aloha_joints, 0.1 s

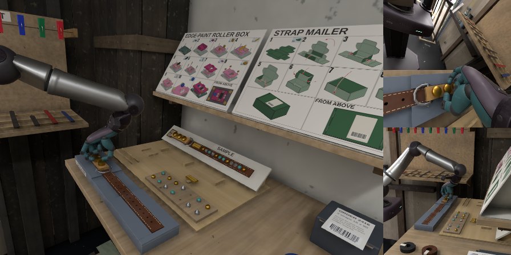R joints -35 45 -52 80 -130 -106 23, 484 98 34, 0 0 -100, -74 67 0, 12, tips 15 29 107, 19 66 108, 6 45 63, -10 42 56, -22 42 51. Torso joints 566. Base. Camera 207 -605 402, 69 66 -30, 71 -70 8
[-0.619, 0.782, -0.911, 1.400, -2.270, -1.854, 0.395, 0.12, 0.015, 0.029, 0.107, 0.019, 0.066, 0.108, 0.006, 0.045, 0.063, -0.010, 0.042, 0.056, -0.022, 0.042, 0.051, 0.566, 0.000, 0.000, 0.000]

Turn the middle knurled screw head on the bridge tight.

[-0.649, 0.815, -0.833, 1.292, -2.546, -1.926, -0.001, 0.13, 0.015, 0.029, 0.106, 0.019, 0.066, 0.108, 0.006, 0.044, 0.063, -0.010, 0.043, 0.056, -0.021, 0.041, 0.051, 0.566, 0.000, 0.000, 0.000]
